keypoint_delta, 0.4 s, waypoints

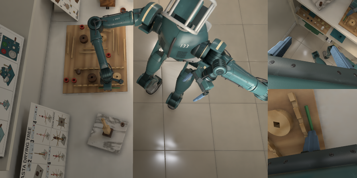R -146 1587 616, 0 100 0, 1 0 -100, 0. L 304 1277 482, -49 85 -22, -39 1 92, 110. Base. Camera 1614, 1 94 35, 100 -1 0

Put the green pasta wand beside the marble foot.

R500502497500500499500500499 L500500500
